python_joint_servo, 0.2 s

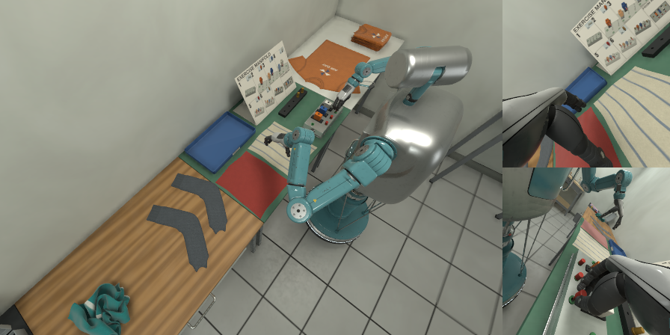R joints 30 79 -42 131 93 -46 -38, 339 -227 86, 2 7 -100, 26 96 8, 8, tips 15 34 124, 24 56 125, 7 58 125. L joints 35 55 -25 140 42 -96 52, 425 259 158, 0 0 -100, -100 0 0, 96, tips 15 12 123, 21 -106 124, 4 -106 125. Torso joints 286. Base. Camera 141 807 1064, 31 -37 -87, -78 -62 -1
right.servo_j([0.520, 1.381, -0.735, 2.285, 1.622, -0.804, -0.658])
right.gripper.move(0.008)
right.move_thumb(0.015, 0.034, 0.124)
right.move_index(0.024, 0.056, 0.125)
right.move_middle(0.007, 0.058, 0.125)
left.servo_j([0.606, 0.966, -0.429, 2.442, 0.726, -1.676, 0.904])
left.gripper.move(0.096)
left.move_thumb(0.015, 0.012, 0.123)
left.move_index(0.021, -0.106, 0.124)
left.move_middle(0.004, -0.106, 0.125)
torso.move(0.286)
base.move(0.000, 0.000, 0.000)

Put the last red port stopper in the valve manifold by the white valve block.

right.servo_j([0.505, 1.372, -0.746, 2.269, 1.612, -0.791, -0.675])
right.gripper.move(0.000)
right.move_thumb(0.016, 0.041, 0.122)
right.move_index(0.023, 0.053, 0.124)
right.move_middle(0.007, 0.055, 0.124)
